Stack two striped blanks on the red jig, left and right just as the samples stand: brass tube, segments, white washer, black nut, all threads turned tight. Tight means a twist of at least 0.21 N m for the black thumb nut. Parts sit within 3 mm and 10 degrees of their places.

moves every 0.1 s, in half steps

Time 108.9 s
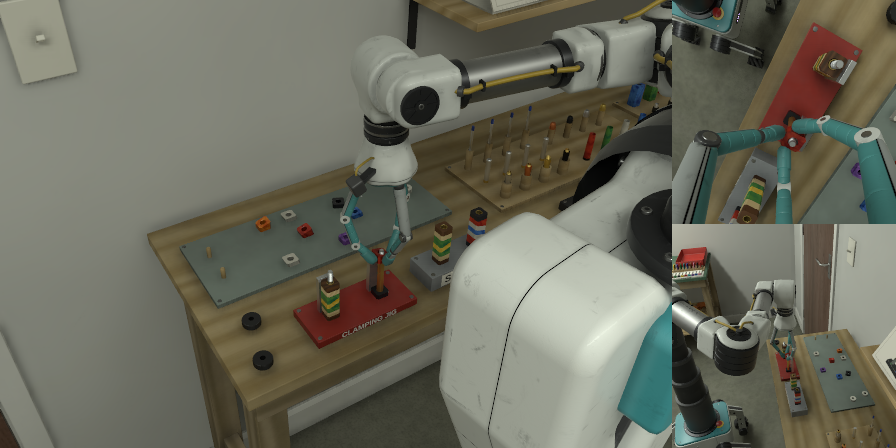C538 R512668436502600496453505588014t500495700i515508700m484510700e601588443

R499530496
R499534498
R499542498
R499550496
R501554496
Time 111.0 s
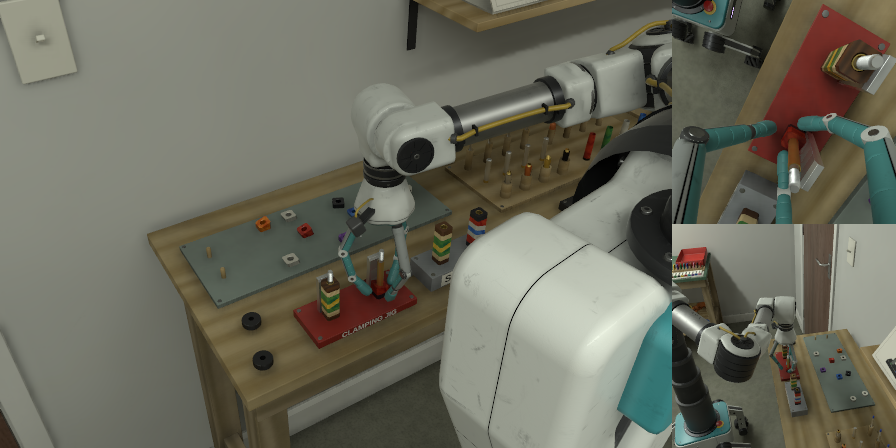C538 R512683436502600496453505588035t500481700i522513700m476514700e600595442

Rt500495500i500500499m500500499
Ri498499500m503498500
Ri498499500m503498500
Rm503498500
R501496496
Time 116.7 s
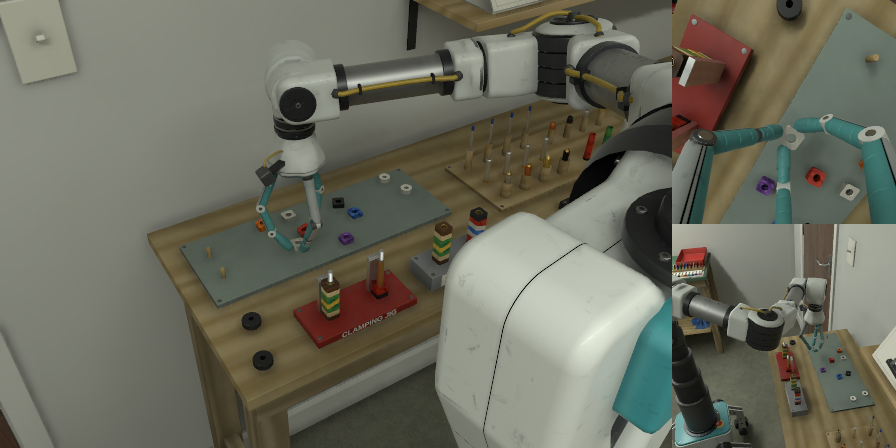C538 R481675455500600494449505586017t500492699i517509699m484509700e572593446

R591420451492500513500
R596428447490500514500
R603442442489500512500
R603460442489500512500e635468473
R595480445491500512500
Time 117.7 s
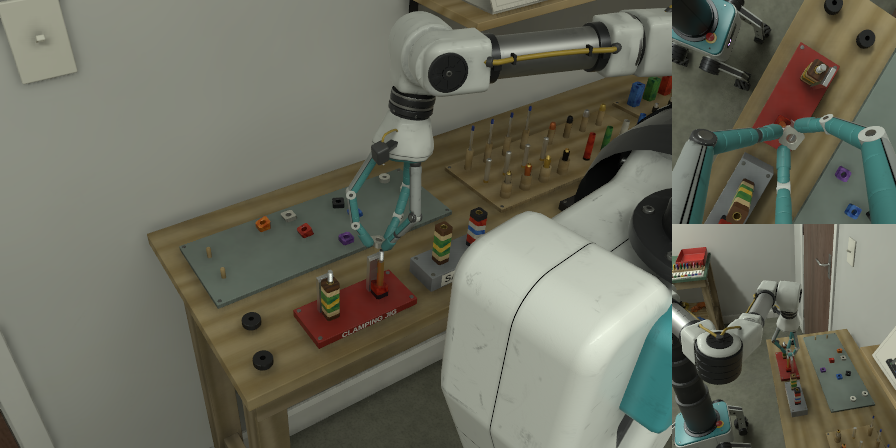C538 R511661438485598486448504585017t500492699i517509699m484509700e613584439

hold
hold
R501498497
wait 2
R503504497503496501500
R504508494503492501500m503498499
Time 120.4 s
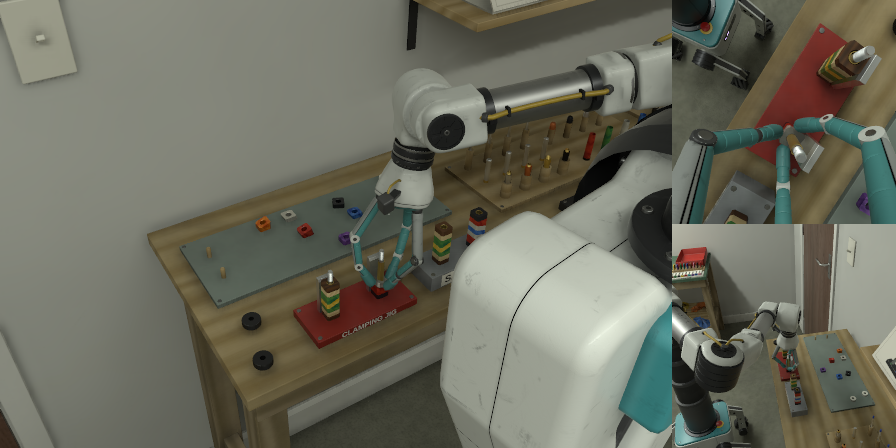C538 R512680437484598485445504583017t500492699i517509699m484508700e613591438

Rt500498500i501501500m499501500
R501492496t500497500i502501500m498501500
R501486496t500497500i502502500m498502500
R501464496t500492500i505503500m495503500
R501442496t500487500i506504500m494504500
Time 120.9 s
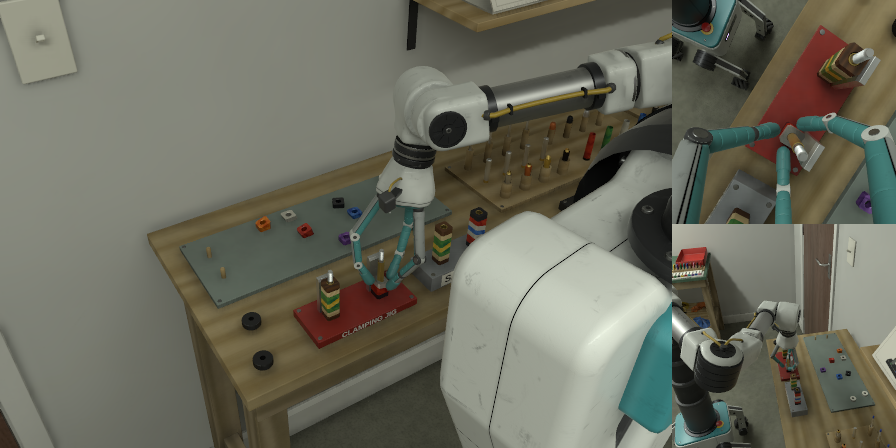C538 R513679437484598485445504583026t500487699i521511699m481510700e613590437

R499412496i503502500m497502500
R497396503i500501500m501500500e506460504
R491408533503500497500i497499500e493462511
R484434569506502494500i497498500
R477472604507504489500
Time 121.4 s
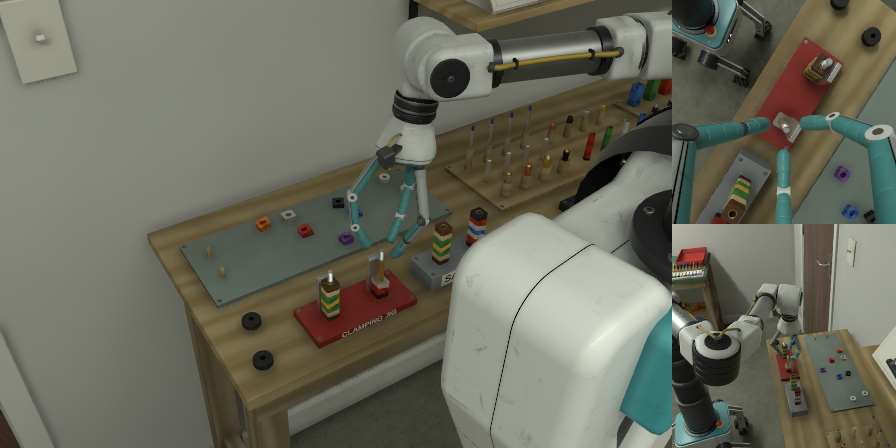C538 R512662441485598487445503583035t500476699i522513699m479512700e613584439

R473502620509504488500
R471526627511504488500
R473540628511504488500
R473546628512504487500
R473550626513504489500
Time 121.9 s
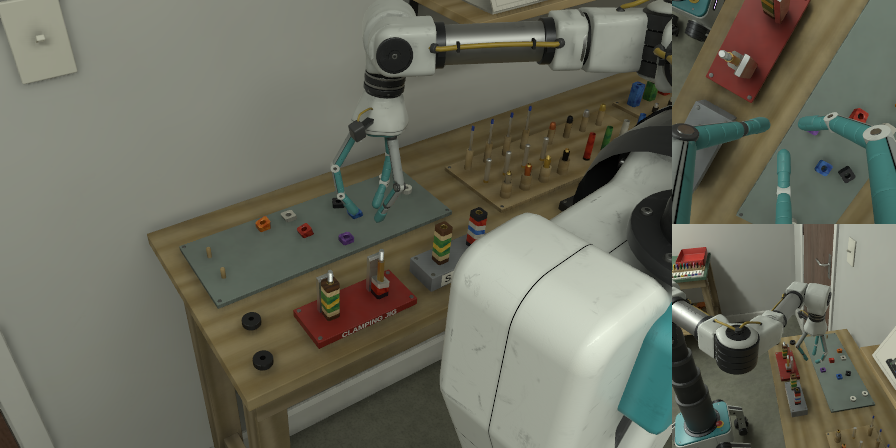C538 R507667467493599492448503585035t500476699i521512699m479512700e599587444

R473548622513502489500e418516514
R476546612511502490500
R480536594510502492500
R485528571509502495500
R491516541
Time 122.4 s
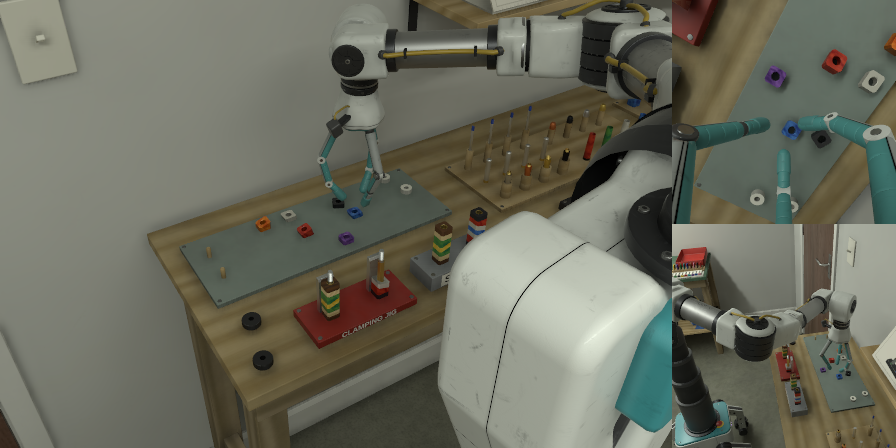C538 R503676489499600498449501586035t500476699i521512699m479512700e583590446

hold
hold
R500498500502500499500
R499498498
hold
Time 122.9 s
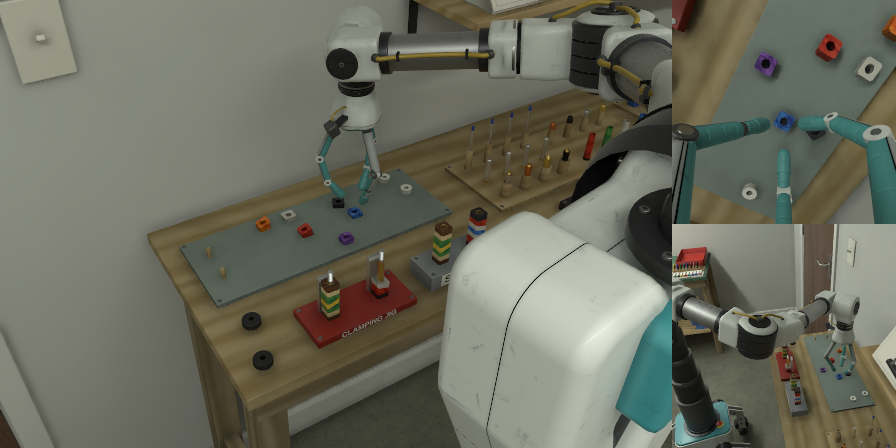C538 R502677492500600500449500586035t500476699i521512699m479512700e581591446

hold
R502510493497500499500
R503526490494500496500
R504540488492500494500
R502544489
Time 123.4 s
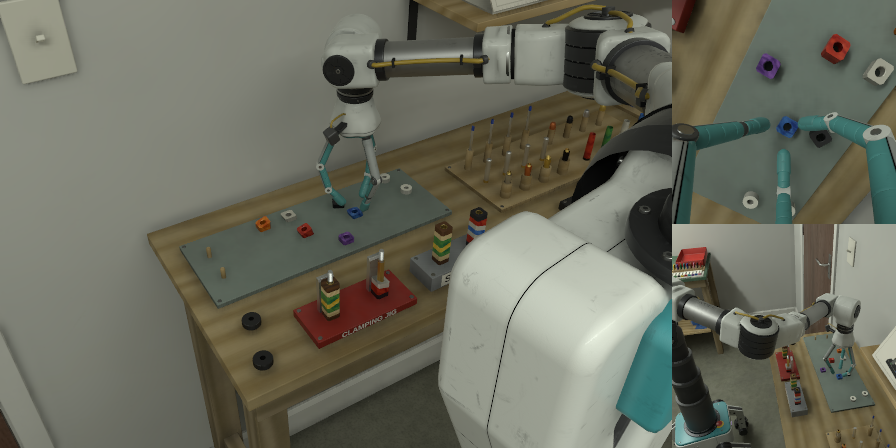C538 R503681491502600497449504586035t500476699i521512699m479512700e579592446

R501538491
R502530493
R501518496
hold
hold
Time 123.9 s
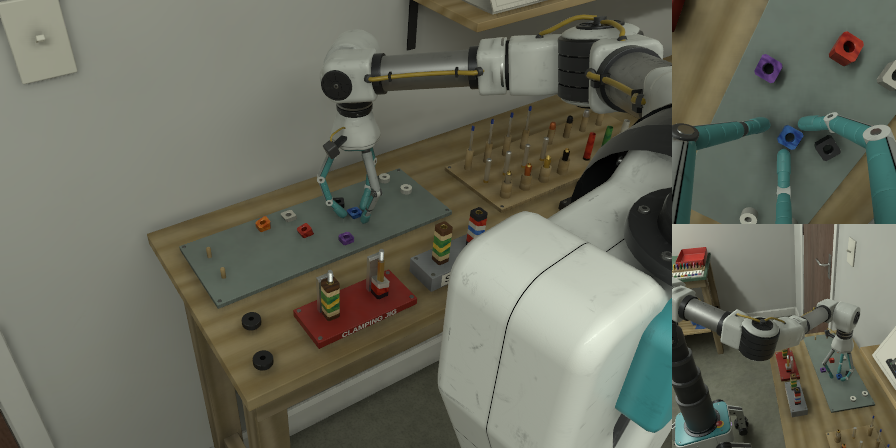C538 R503687490503600496449505586035t500476699i521512699m479512700e578595445

hold
hold
Rt500504500i496498500m505498500
hold
Rt500504500i496498500m505497500
Rt500504500i496498500m504497500
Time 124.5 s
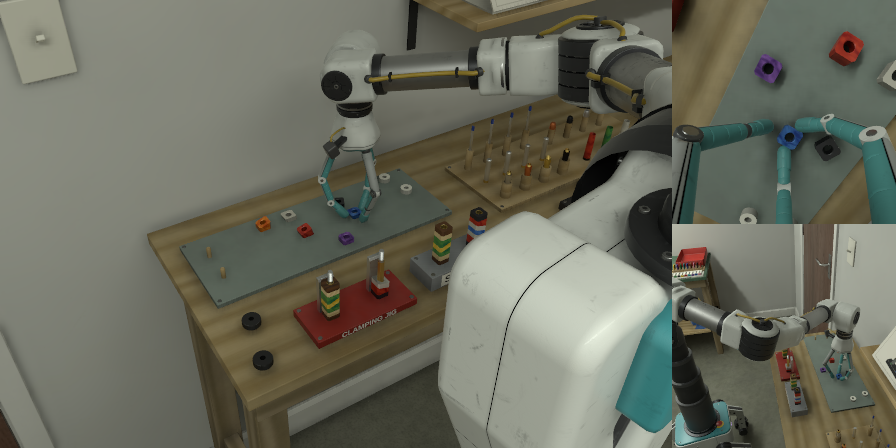C538 R503687490503600496449505586026t500481699i518510700m484509700e578595445

Rt500504501i499500500m500499500
Rt500504501
Rt500505500
Rt500506500m501501500
Rt500506500
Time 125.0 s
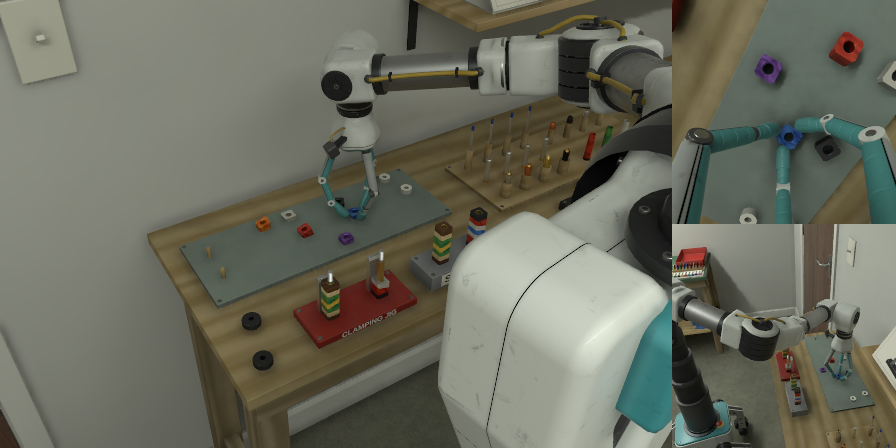C538 R503687490503600496449505586020t500489700i518510700m483509700e578595445

Rt500505500
Rt500502499i498499499m502499499
Rt500502499i495498499m505497499
R499486498m506497498
R501466496m505498499
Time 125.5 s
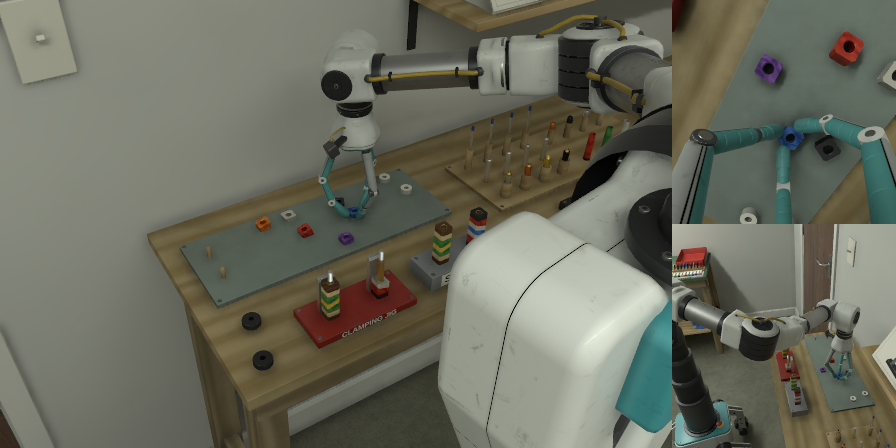C538 R503686490503600496449505586017t500492699i517509700m484508700e578595445

R503444480498500501500
R509428452497500503500e544468504
R515422423494500508500
R520424395493500511500
R525428379491500512500
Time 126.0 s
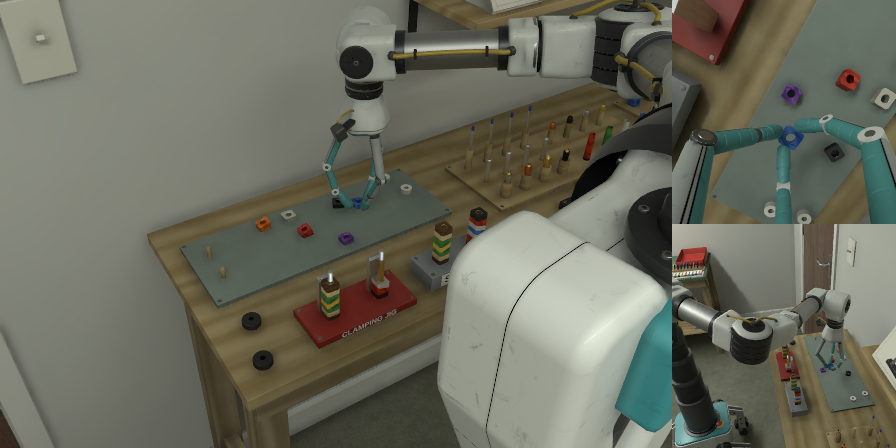C538 R505673478498600494449504586017t500492699i517509700m484509700e588589445

R524430370491500512500
R525434368492500513500
R524442364490500514500
R525456366490500514500e577480477
R524474371491500512500e570482477
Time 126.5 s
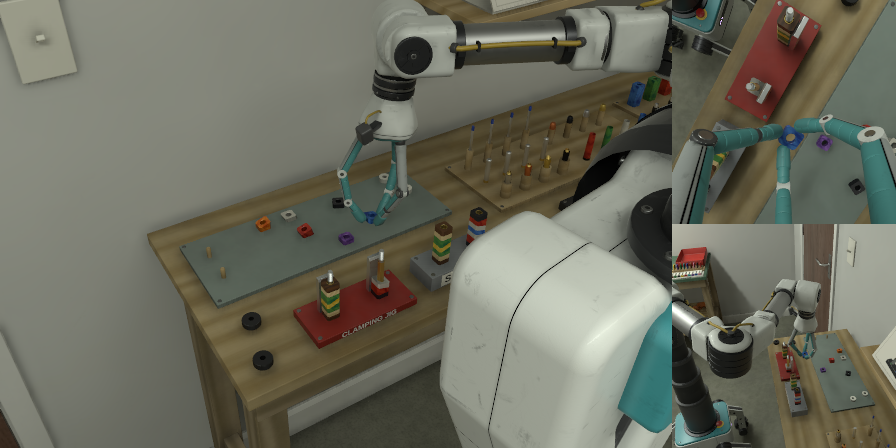C538 R509662452489599489449504586017t500492699i517509700m484509700e605586442

R519488387493500509500
R515496412494500506500
R508500440493500505500
R505500466
hold
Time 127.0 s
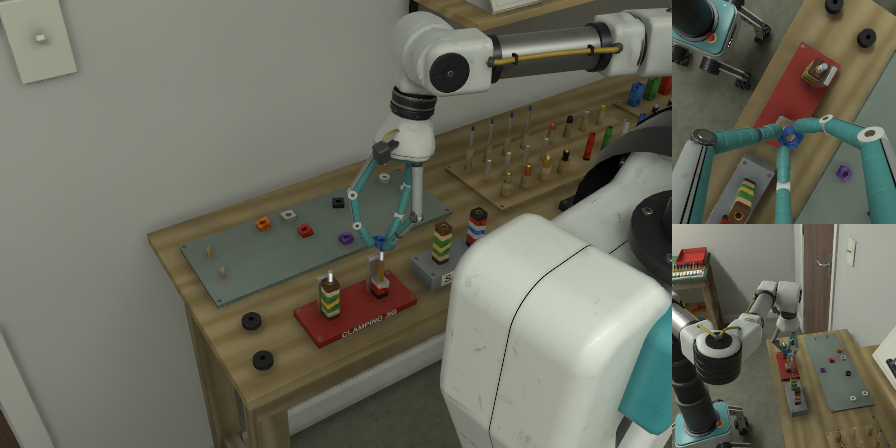C538 R511661438485598486449505586017t500492699i517509700m484509700e613584439

hold
hold
hold
R501502497501496502500
R502508495501494504500
R504514494
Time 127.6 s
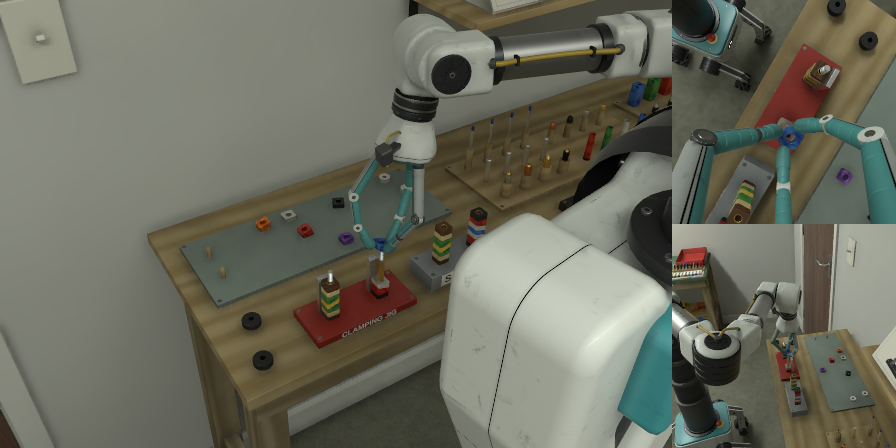C538 R512662438484598485447504585017t500492699i517509700m484509700e614584439

R502520495501496502500
R501524496
R499528498
R499528498
R499526498
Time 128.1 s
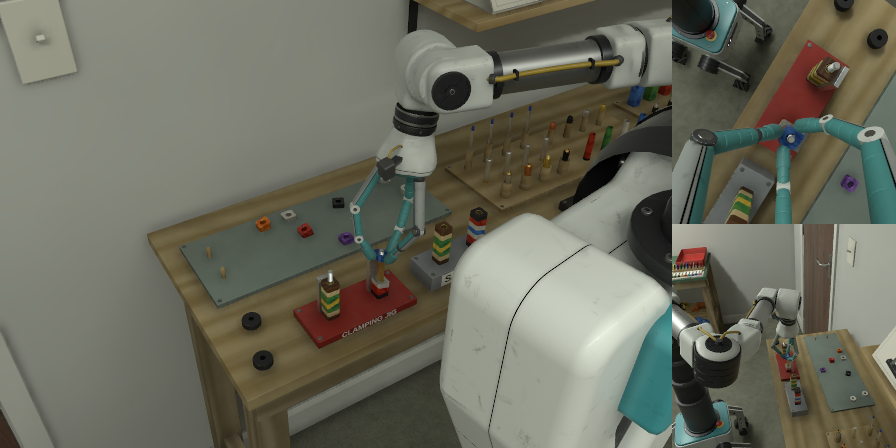C538 R512667438484598485446504584017t500492699i517509700m484509700e614586438

R499526496
R499528496
R501534496
R501538497
R501538497
